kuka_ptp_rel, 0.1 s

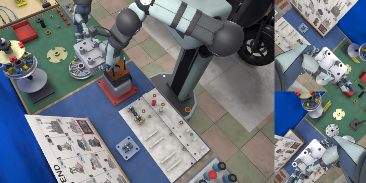R joints 139 12 60 73 54 -46 73, 564 2 346, 16 84 -51, 24 -54 -81, 81, tips 13 -10 103, 17 85 105, 3 90 105, -10 91 102. L joints 139 27 70 85 71 -33 76, 548 92 346, 37 -77 -53, -9 -59 80, 81, tips 12 10 103, 18 -87 105, 3 -91 105, -11 -91 102. Torso joints 718. Base. Camera 651 533 880, -26 -41 -88, -88 47 4

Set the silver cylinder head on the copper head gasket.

R: PTP_REL {A1 0.94, A2 2.55, A3 1.73, A4 5.02, A5 0.54, A6 1.74, A7 2.16}
R: GRIP(70.2)
L: PTP_REL {A1 0.81, A2 1.54, A3 1.62, A4 4.45, A5 0.34, A6 0.57, A7 3.21}
L: GRIP(71.4)
